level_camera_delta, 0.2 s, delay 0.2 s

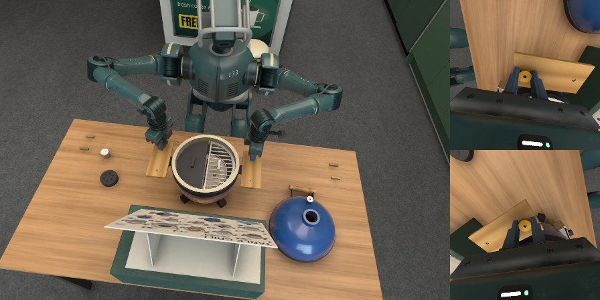R -193 918 632, 1 100 -1, 42 0 91, 23. L 160 919 595, -1 100 -1, -16 -1 -99, 23. Base. Camera 1879, 5 83 56, 100 -5 0

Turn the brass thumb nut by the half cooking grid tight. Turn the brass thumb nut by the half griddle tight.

R500500500501569499498 L499501500499607499498 B500500500
